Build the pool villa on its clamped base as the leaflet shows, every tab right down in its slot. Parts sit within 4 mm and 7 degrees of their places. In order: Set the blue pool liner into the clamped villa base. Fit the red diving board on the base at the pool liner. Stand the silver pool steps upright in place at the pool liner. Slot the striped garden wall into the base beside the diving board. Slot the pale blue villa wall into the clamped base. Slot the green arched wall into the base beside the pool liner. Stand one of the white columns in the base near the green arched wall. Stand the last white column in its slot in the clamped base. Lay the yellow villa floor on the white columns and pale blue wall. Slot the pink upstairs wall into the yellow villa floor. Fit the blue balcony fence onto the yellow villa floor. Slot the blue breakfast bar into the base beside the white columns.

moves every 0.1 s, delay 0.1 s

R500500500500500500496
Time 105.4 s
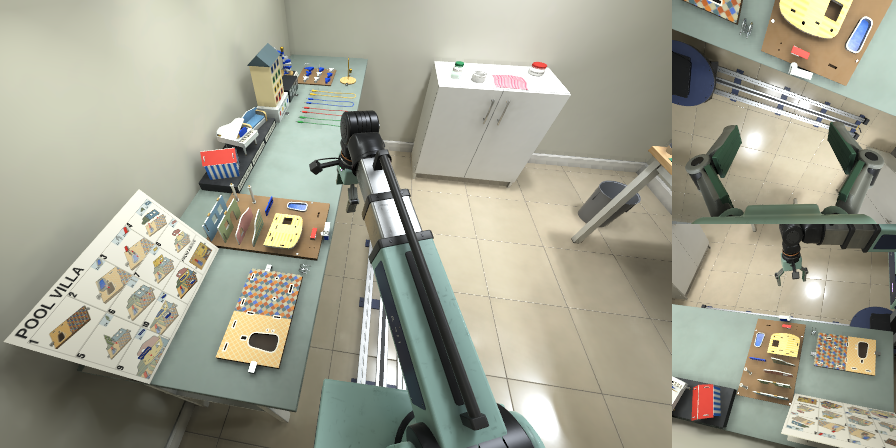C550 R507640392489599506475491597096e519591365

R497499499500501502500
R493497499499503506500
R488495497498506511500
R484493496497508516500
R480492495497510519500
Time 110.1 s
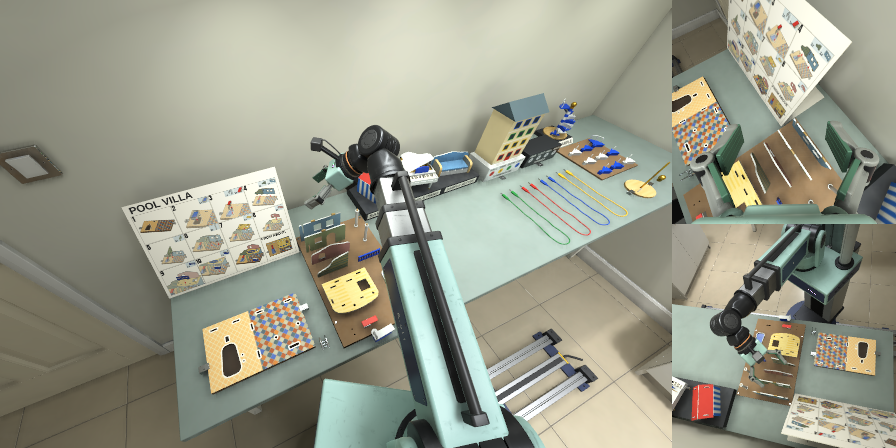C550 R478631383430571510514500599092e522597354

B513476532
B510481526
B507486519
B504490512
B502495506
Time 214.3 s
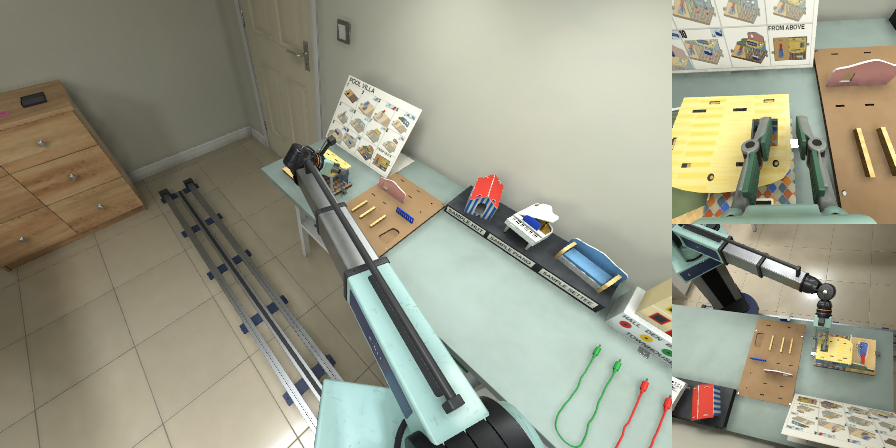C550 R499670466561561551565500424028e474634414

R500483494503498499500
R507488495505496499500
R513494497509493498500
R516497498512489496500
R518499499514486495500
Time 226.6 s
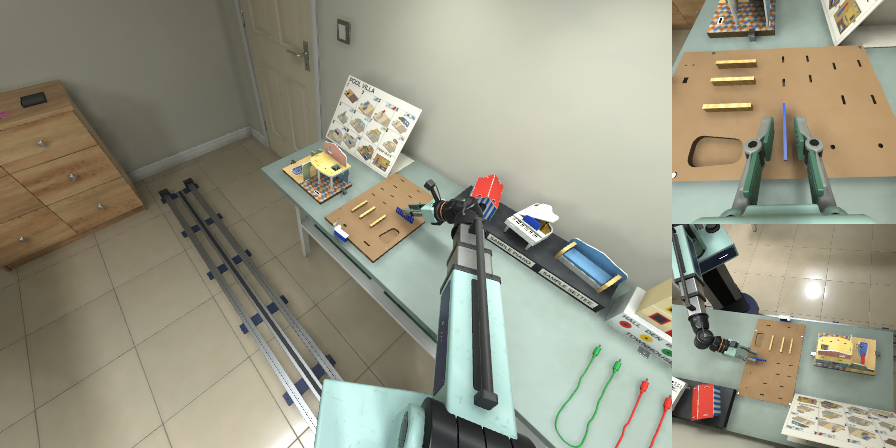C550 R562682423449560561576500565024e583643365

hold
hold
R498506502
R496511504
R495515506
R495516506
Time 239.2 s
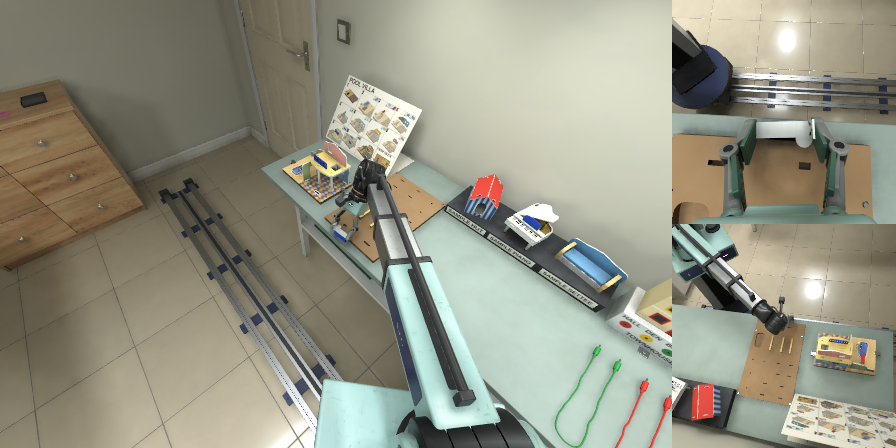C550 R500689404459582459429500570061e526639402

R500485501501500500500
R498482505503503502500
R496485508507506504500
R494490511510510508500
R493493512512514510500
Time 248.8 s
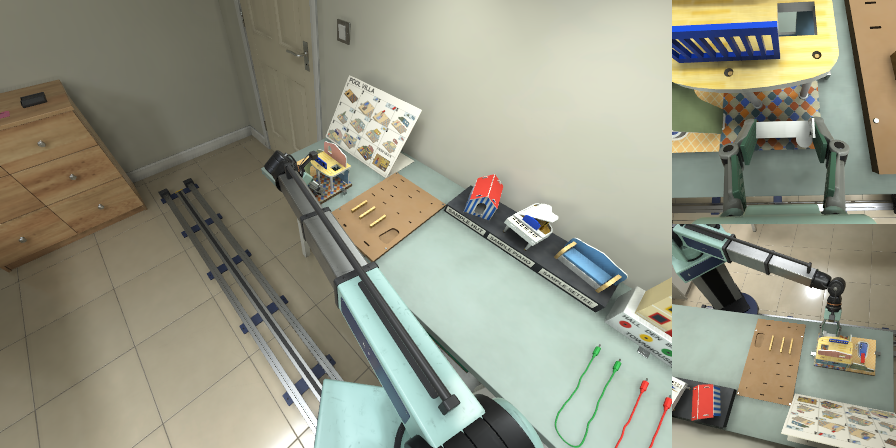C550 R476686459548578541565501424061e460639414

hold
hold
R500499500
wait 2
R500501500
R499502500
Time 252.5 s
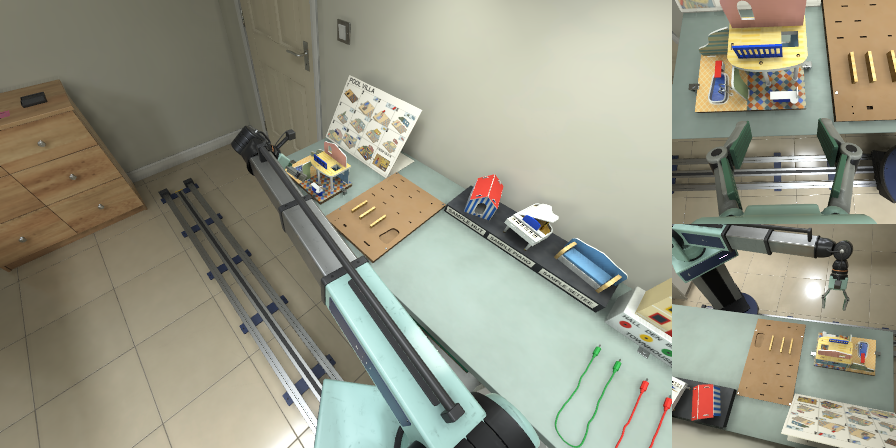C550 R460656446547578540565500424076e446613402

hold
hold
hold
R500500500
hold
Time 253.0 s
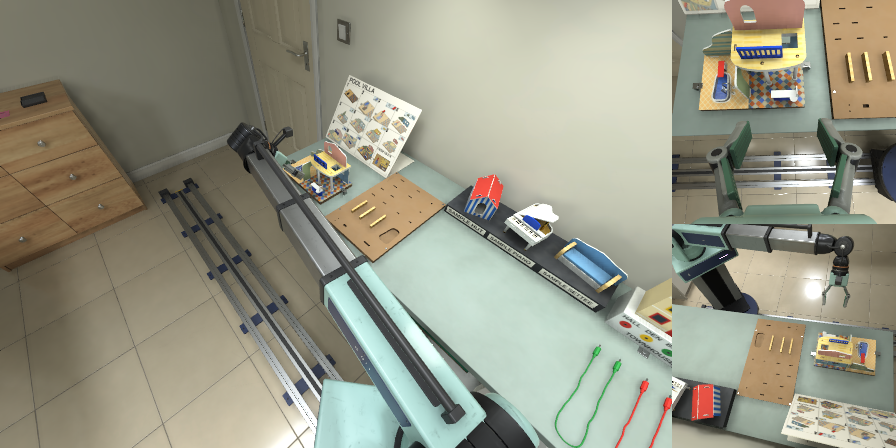C550 R459654445548578540565500424076e445611401

hold
hold
hold
hold
hold
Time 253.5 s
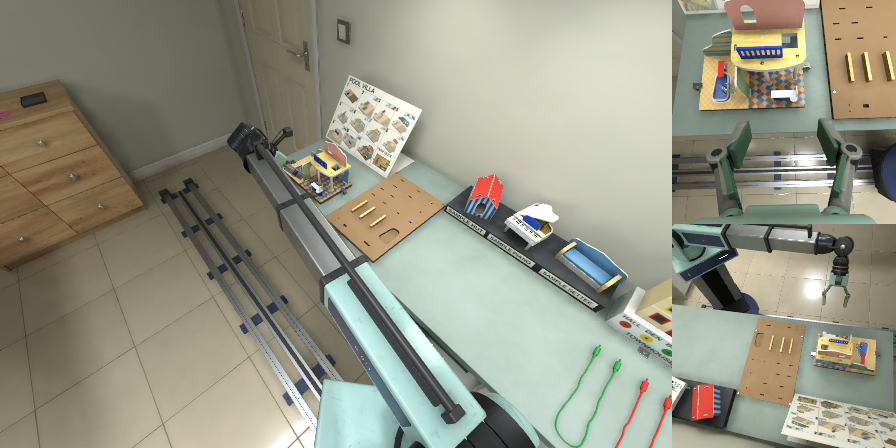C550 R459654445548578540565500424076e445611401

done
